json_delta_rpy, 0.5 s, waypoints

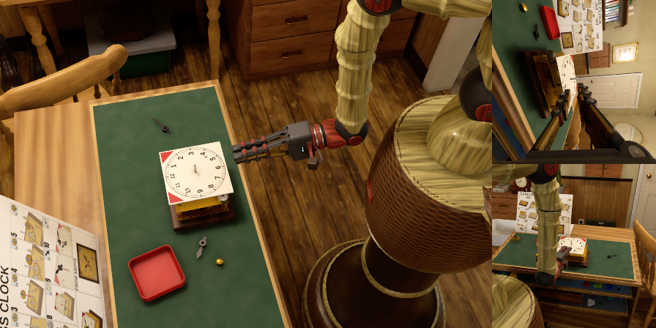R 534 -47 149, 97 14 -22, 22 -5 97, 16. Base. Camera 556 718 1220, -3 -57 -82, -100 1 3

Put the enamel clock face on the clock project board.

{"arm": {"position": {"x": -2.8, "y": -6.9, "z": -20.8}, "rotation": {"roll": -2.2, "pitch": -12.9, "yaw": 6.4}}, "base": {"forward": 0.0, "left": -0.1, "turn_left": 0.0}}
